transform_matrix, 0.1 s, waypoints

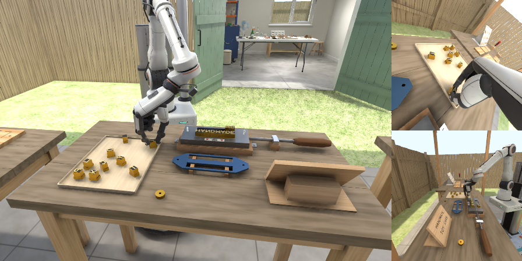R 535 -60 885, 1 -6 -100, 15 -99 6, 6, tips 22 45 177, 23 83 178, 9 62 102, -14 57 91, -30 56 82. Base. Camera 1246 -40 1294, -86 17 -47, 20 98 -1
matrix: 0.988 0.154 0.011 0.535 0.155 -0.986 -0.058 -0.060 0.002 0.059 -0.998 0.885; gripper: 0.006; thumb: 0.022 0.045 0.177; index: 0.023 0.083 0.178; middle: 0.009 0.062 0.102; ring: -0.014 0.057 0.091; little: -0.030 0.056 0.082
base: 0.000 0.000 0.000

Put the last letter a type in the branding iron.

matrix: 0.988 0.154 0.010 0.535 0.154 -0.986 -0.061 -0.061 0.000 0.062 -0.998 0.884; gripper: 0.000; thumb: 0.022 0.057 0.174; index: 0.024 0.072 0.174; middle: 0.009 0.062 0.100; ring: -0.014 0.057 0.089; little: -0.029 0.056 0.080
base: 0.000 -0.001 0.000
